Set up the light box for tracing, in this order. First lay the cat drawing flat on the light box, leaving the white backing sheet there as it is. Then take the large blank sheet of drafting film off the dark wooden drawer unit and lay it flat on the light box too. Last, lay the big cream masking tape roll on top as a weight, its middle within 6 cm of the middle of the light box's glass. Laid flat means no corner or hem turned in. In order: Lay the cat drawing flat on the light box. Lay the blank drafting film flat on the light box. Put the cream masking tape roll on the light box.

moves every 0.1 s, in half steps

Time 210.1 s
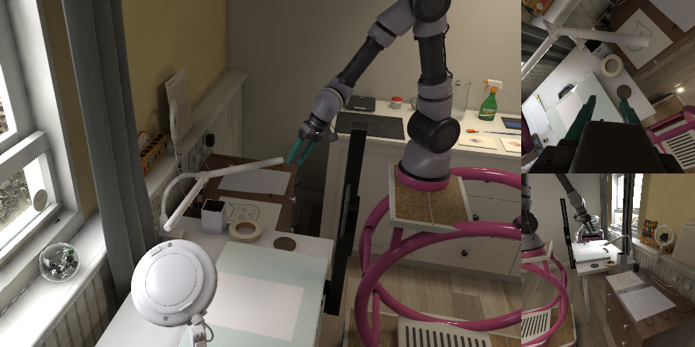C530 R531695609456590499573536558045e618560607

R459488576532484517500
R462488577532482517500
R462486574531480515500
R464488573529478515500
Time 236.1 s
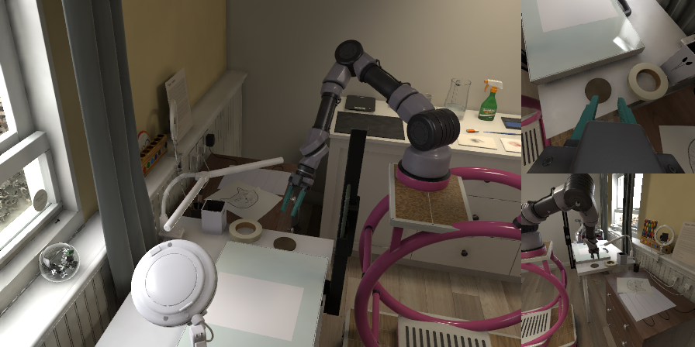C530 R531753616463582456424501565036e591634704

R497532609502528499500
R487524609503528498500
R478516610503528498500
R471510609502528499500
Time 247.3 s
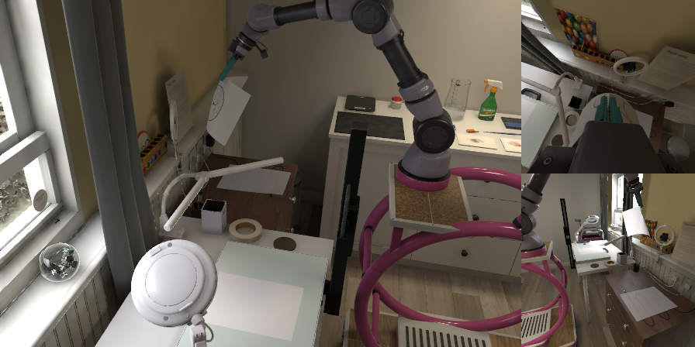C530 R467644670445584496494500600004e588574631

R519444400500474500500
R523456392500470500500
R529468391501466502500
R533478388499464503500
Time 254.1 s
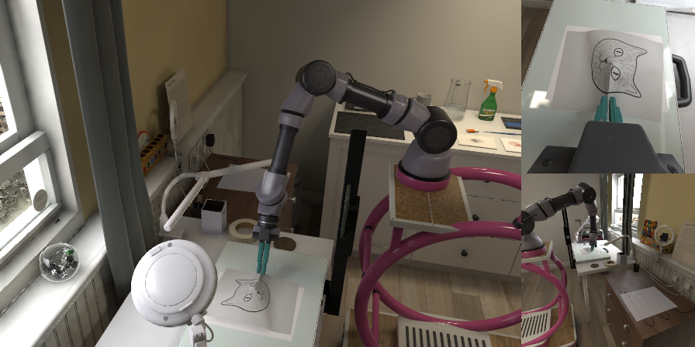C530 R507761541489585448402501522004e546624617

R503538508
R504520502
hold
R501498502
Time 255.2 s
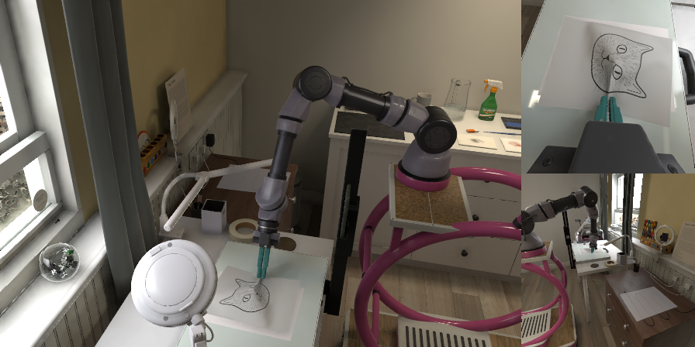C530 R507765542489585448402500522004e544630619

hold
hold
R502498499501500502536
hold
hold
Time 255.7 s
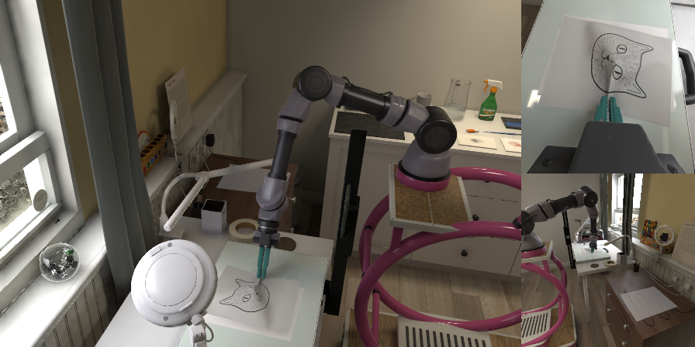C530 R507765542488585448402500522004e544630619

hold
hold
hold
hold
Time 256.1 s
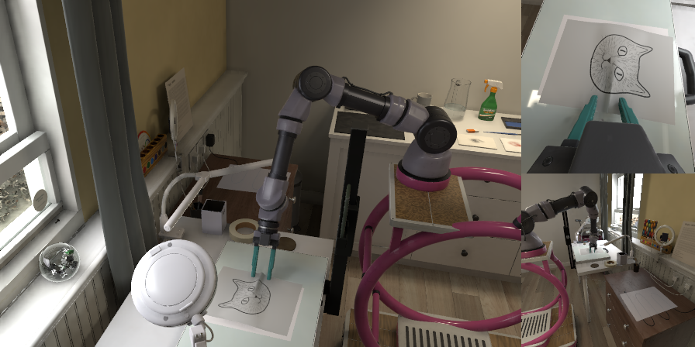C530 R507765541488585448402500522040e544630619

R503484505
R507462515500502500500
R512440530500504500500
R519426545500506500500
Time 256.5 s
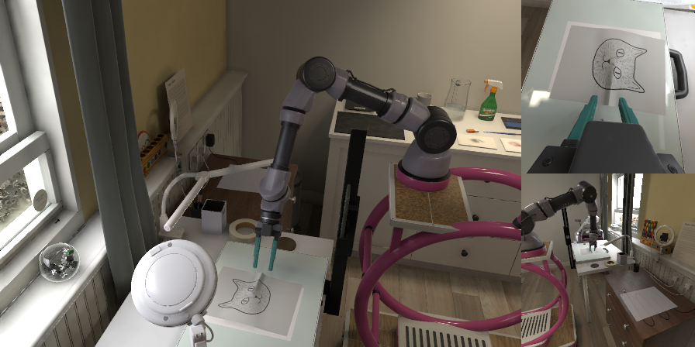C530 R509756546487585449403500524040e547623622

R527426561497508499500
R535432577497512499500
R541442586497514499500
R545448588498516501500
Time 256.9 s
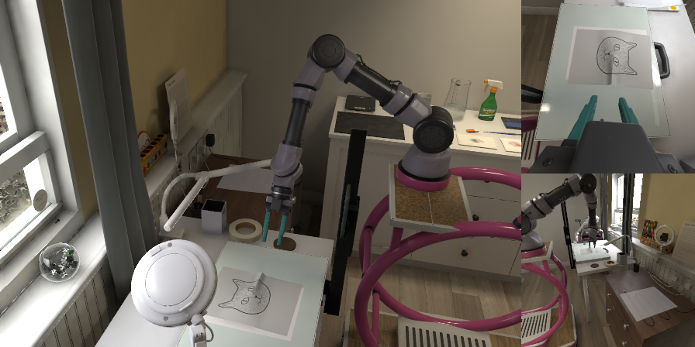C530 R516743562482584449405500533040e556611639

R545458592497516502500
R546466594496516500497
R547470596497518499500
R546472597498520501494
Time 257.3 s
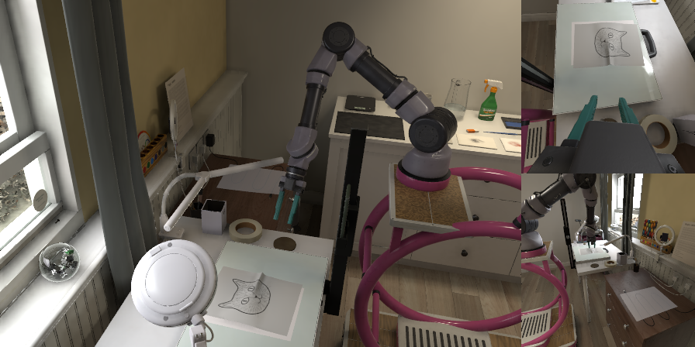C530 R526736582475583450411500545040e568607664

R545476599498520501500
R543478601498522501490e585492591
R541482600500524500500e588488577
R537484602502526499485
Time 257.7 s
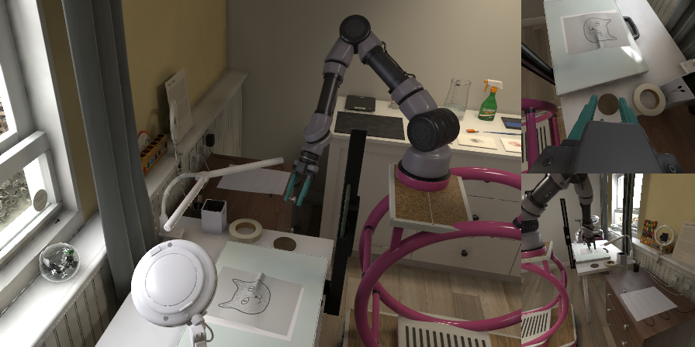C530 R534732604466582454419500559037e586606684

R531490606502528499500
R527496609503532498496
R516506609502534496500
R501512609502534496500e558500531
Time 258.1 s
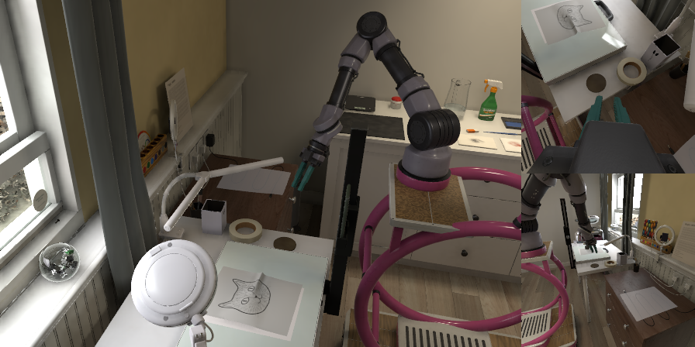C530 R538732627458584464435500576021e605605697

R484520608503532498500
R470524605502528499500
R461528601500524500500
R454528599499522503497
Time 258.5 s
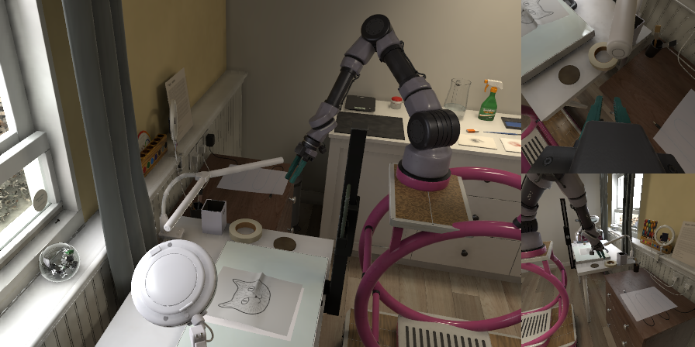C530 R532738650453584473451501587021e611608702

R449530595499520506497
R448530593499520506497
R444530591499518506497
R442530587499516506500
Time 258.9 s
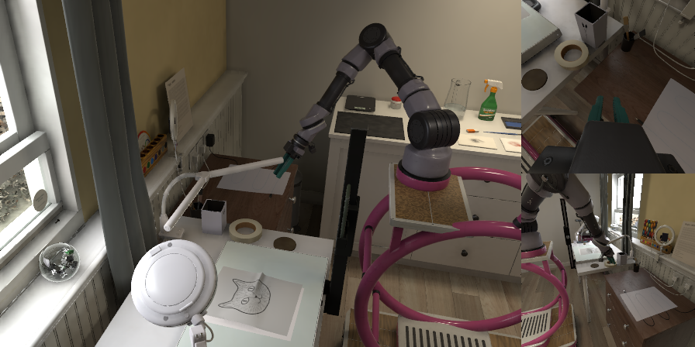C530 R520745670447582479463500593018e612617708

R440532588499516506500
R438530588499516506500
R437532586499516506500
R437532583500516507500
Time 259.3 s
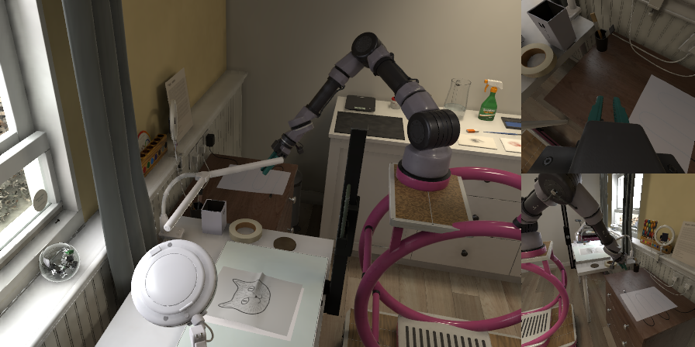C530 R507752688442579484474501597018e607626710

R437532583500516507500
R437534583500514507500
R433536581500514507500
R435540580500514507500
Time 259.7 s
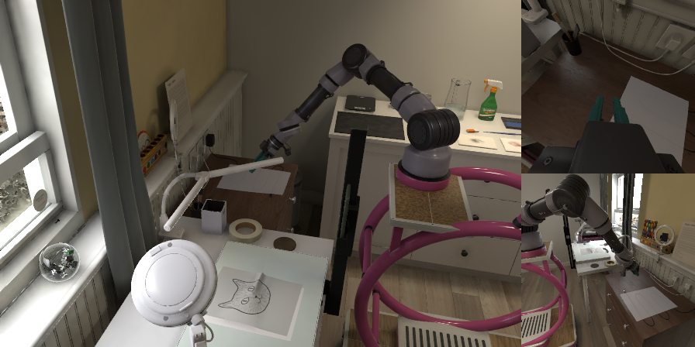C530 R493760706436576489484501599018e599637710

R433540577502514506500e455568493
R432544575502514506500
R432548565500512504500
R436550553500510504500
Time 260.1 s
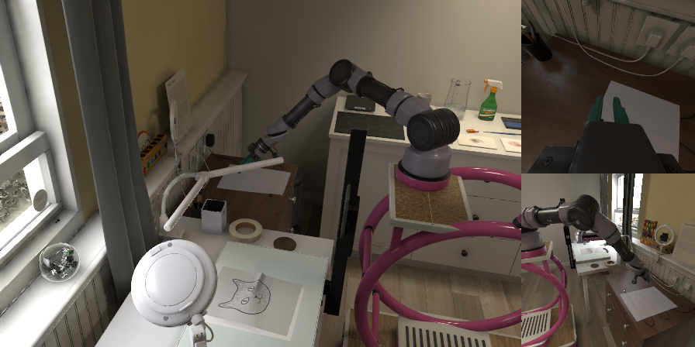C530 R479771721433574494492500600018e588651706

R445544536500508504500
R457538523
R474522507
R488508500
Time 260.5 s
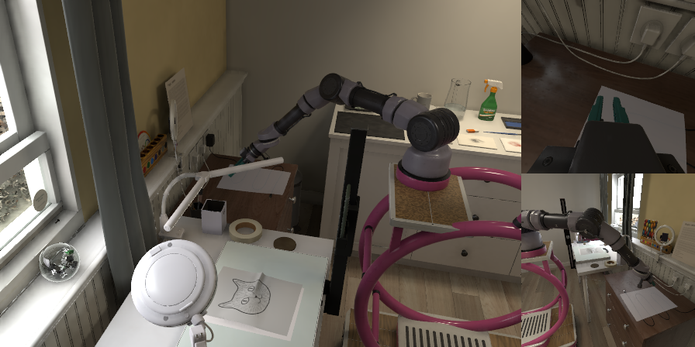C530 R471778725432573496494501600018e579663701

R500498500501502502500
R502496499
hold
hold
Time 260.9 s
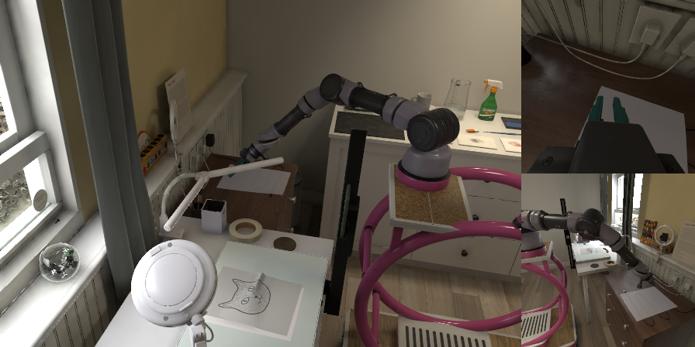C530 R471778725432573497495500600018e579664701

R494504499
R483518499
R473532496
R472536497
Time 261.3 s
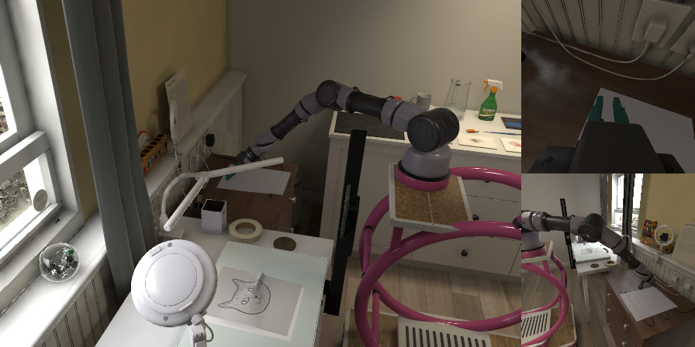C530 R467783725432573496495500600018e576669698

R476532499
R482526497502498499500
R489522498
R494520499
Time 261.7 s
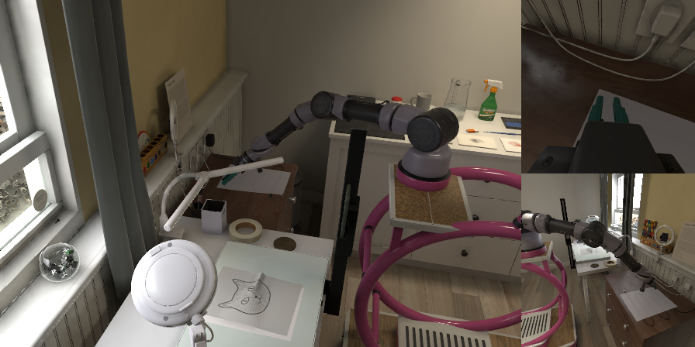C530 R463789725432573496494500600018e571677692

R496516498
R499506498
R499500484
R498500461e505490508
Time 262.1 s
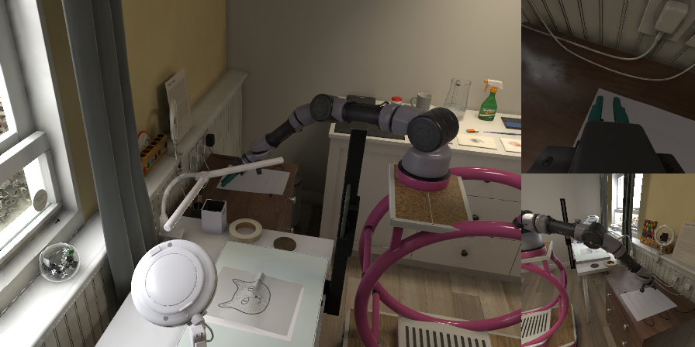C530 R462791723432573496494500600018e570680691

R496500438
R495500429
R493500423
R493500423
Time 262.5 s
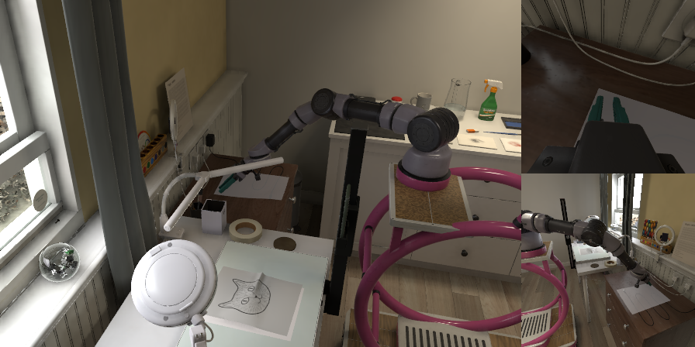C530 R461791710432573497494500600018e571676693

R493500423
R494500421
R495500422
R494500421
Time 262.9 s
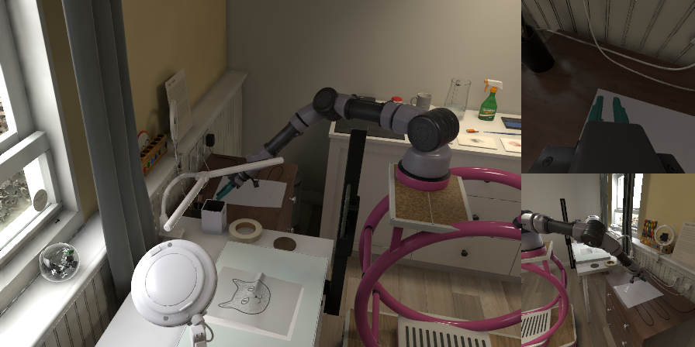C530 R459791695432573497495500600018e573677695

R493500423
R494500421e504522500
R494500428e500520496
R495500437e496516493
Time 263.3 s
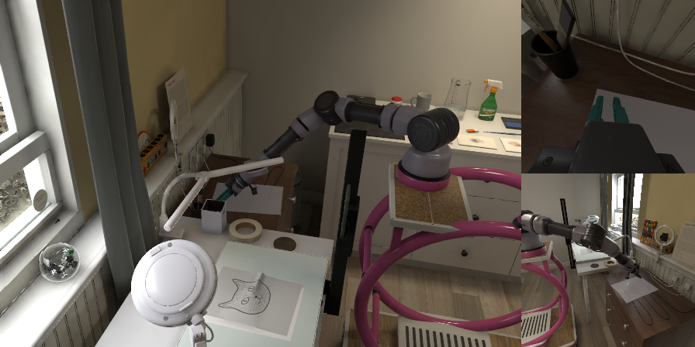C530 R458791680432573497495500600018e574681695

R498498456e497508495
R499494477e499500498
R502478492500498500500e499480503
R507456496500494500505e500452507
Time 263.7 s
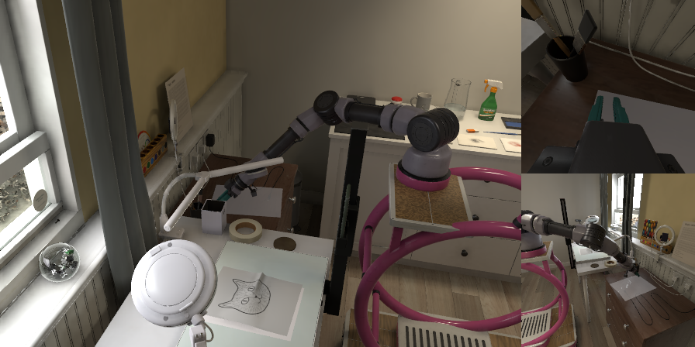C530 R457788676432573496493500600018e574680695

R514442496500486500500e494426506
R522442493501474497516e489408498
R530452490500466496500
R532464491500464496525
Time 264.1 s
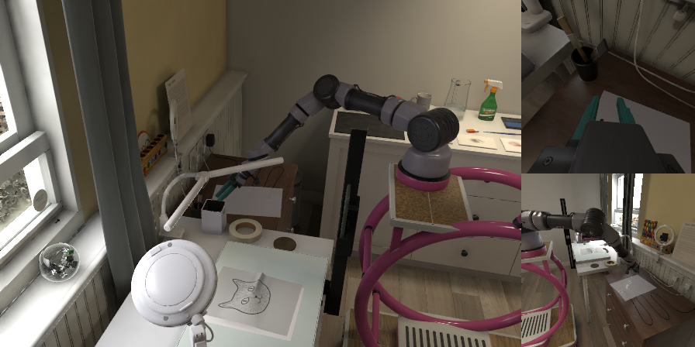C530 R462778675435574483475500597043e572664695

R535476492502462496500e476434470
R535482492502460496500e481454474
R536488493501460494500e484470479
R535490492502462496500e486480483
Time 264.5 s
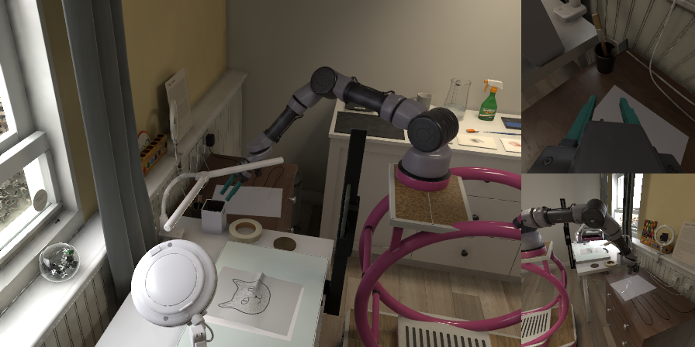C530 R469775674445576467449500586043e568653690

R535494492502462496500e490488488
R537496491502462496503
R536500493502462496500
R536500493502462496500
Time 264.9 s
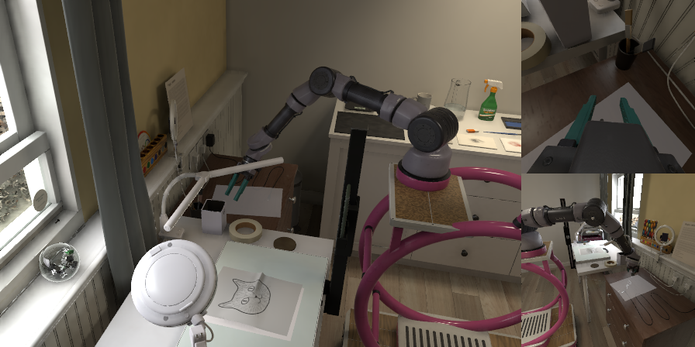C530 R476775673457578455428500569046e566652688

R536502493503462498500
R537502495503462498500
R538504497503462498500
R537504495503462498500e484508482
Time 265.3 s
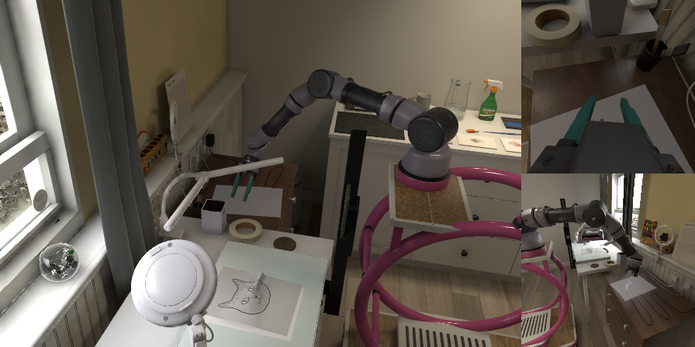C530 R484777672472580447411500546046e565653686

R536504496503464498500e484508482
R532502494503466498500e485510484
R528504499503470498500e487508484
R521502496504476500500e487506484
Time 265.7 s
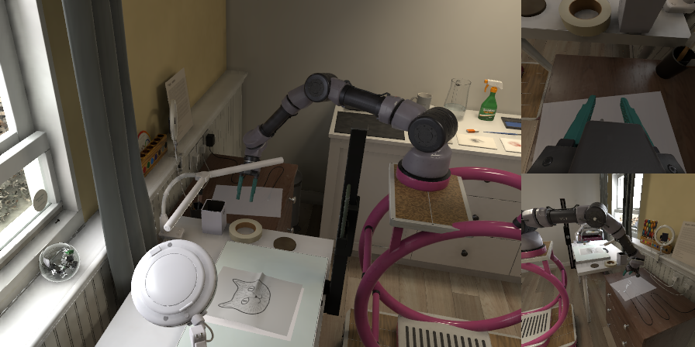C530 R490778672486582444403500524046e562655683

R514500496502486499500e491502489
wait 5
R501496497
hold
hold
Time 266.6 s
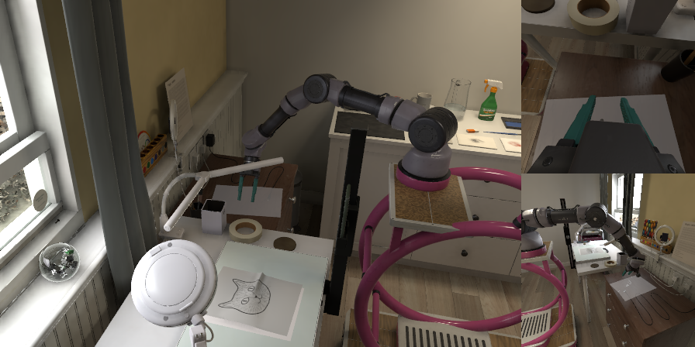C530 R491778671488582444402500521046e561655681

R501500497501498502500
R500510496501494502500
R497524495500488500500
R495534496500484500500
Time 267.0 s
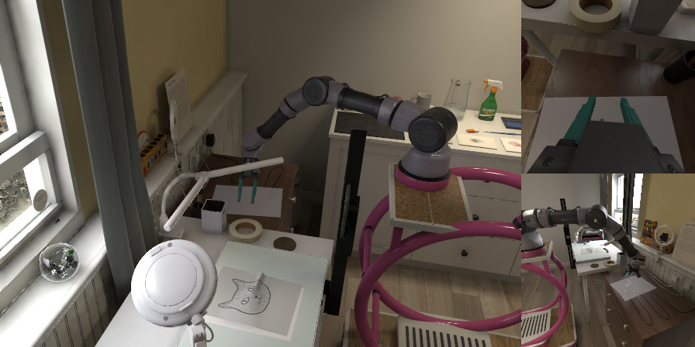C530 R491781671491582443401500516046e560659680

R495534496500484500500
R497530495500490500500
R498526494500494500500
R500524493
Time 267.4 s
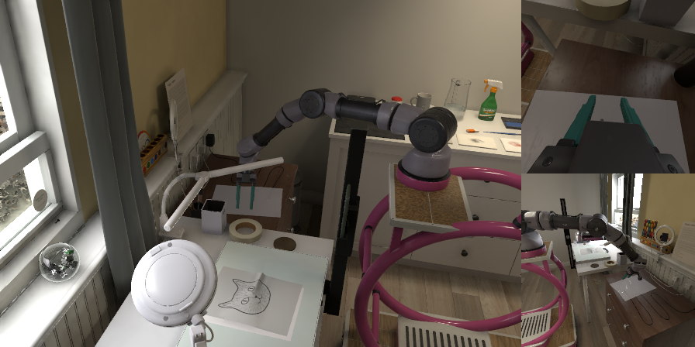C530 R490788671496582442400500508046e558670678

R500520493
R501510494
R501502497
R501500497502500499497
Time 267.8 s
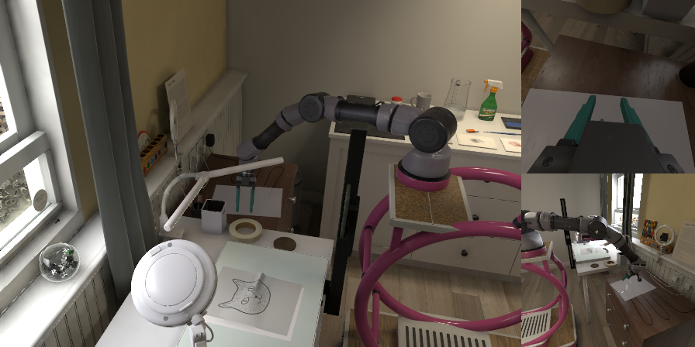C530 R490791670496582442400500507046e557673677

hold
hold
R503500498501500502496
R503500498500500500508
